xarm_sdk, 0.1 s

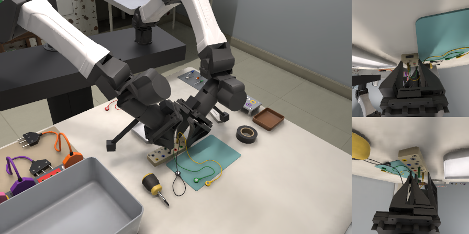R 546 93 46, 31 65 -69, -91 42 0, 5. L 530 157 19, 3 -72 -69, 100 5 -1, 39. Camera 983 -243 589, -61 49 -63, 58 81 7
right.set_servo_cartesian([546.4, 92.6, 45.7, -179.7, 46.2, -114.7])
right.set_gripper_position(54)
left.set_servo_cartesian([530.1, 157.3, 19.1, -179.4, 46.0, 93.4])
left.set_gripper_position(441)

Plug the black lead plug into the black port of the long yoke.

right.set_servo_cartesian([544.8, 92.9, 43.0, -179.7, 46.2, -114.6])
right.set_gripper_position(0)
left.set_servo_cartesian([530.1, 157.3, 19.0, -179.4, 46.0, 93.4])
left.set_gripper_position(328)
